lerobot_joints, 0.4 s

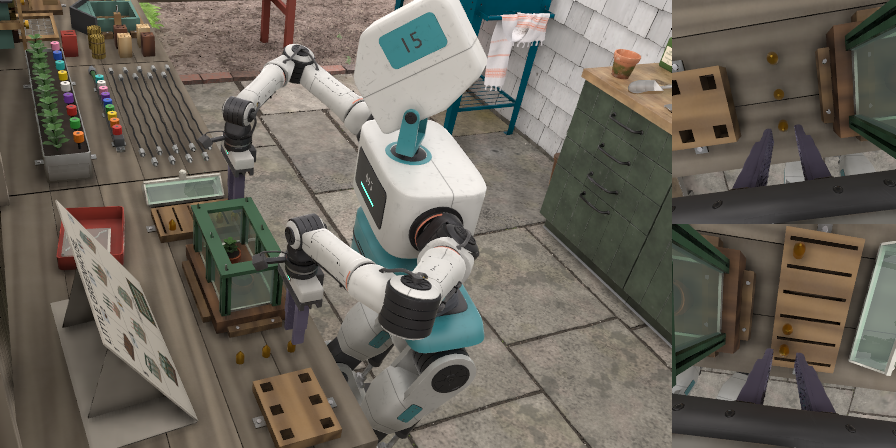R joints 117 56 -110 116 -76 86 -133, 404 -251 75, 0 0 -100, 16 -99 0, 34. L joints 119 52 -114 131 -77 79 -97, 336 199 54, 0 0 -100, 16 -99 0, 34. Torso joints 299. Base. Camera 614 1207 1079, -26 -77 -58, -96 24 11
{"right_j1.pos": 116.6, "right_j2.pos": 56.4, "right_j3.pos": -110.4, "right_j4.pos": 115.6, "right_j5.pos": -76.1, "right_j6.pos": 85.8, "right_j7.pos": -133.0, "right_grip.pos": 26, "left_j1.pos": 119.1, "left_j2.pos": 52.5, "left_j3.pos": -113.7, "left_j4.pos": 130.7, "left_j5.pos": -77.0, "left_j6.pos": 79.0, "left_j7.pos": -97.3, "left_grip.pos": 26, "t1.pos": 298.9, "forward.pos": 0.0, "left.pos": 0.0, "turn_left.pos": 0.0}

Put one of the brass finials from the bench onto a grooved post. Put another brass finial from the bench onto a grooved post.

{"right_j1.pos": 114.8, "right_j2.pos": 56.3, "right_j3.pos": -111.0, "right_j4.pos": 115.8, "right_j5.pos": -77.9, "right_j6.pos": 84.2, "right_j7.pos": -132.8, "right_grip.pos": 26, "left_j1.pos": 117.1, "left_j2.pos": 52.3, "left_j3.pos": -114.8, "left_j4.pos": 130.7, "left_j5.pos": -79.6, "left_j6.pos": 77.6, "left_j7.pos": -96.8, "left_grip.pos": 26, "t1.pos": 298.8, "forward.pos": 0.0, "left.pos": 0.0, "turn_left.pos": 0.0}
